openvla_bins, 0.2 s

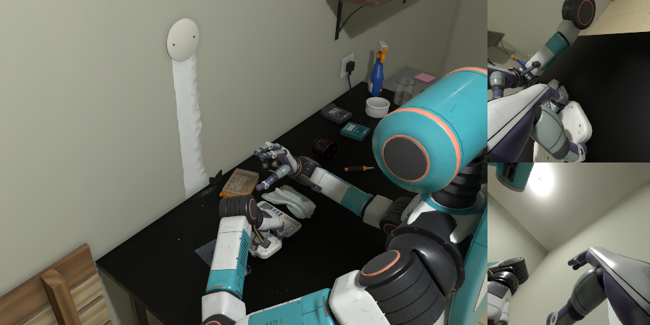R 44 21 1258, -77 38 -50, -2 -81 -58, 92, tips 15 -6 122, 24 100 120, 6 101 123, -9 31 78, -18 32 70. L 61 217 1271, -7 74 66, -73 41 -54, 73, tips 15 -4 122, 24 -92 122, 7 -92 123, -8 -29 64, -17 -31 56. Camera 959, -1 -81 -59

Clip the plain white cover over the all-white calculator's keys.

128 128 128 128 128 128 252 128 128 128 128 128 128 128 128 128 128 128 128 128 128 128 128 132 131 130 127 129 159 128 128 128 128 128 128 128 128 128 128 128 128 128 128 128
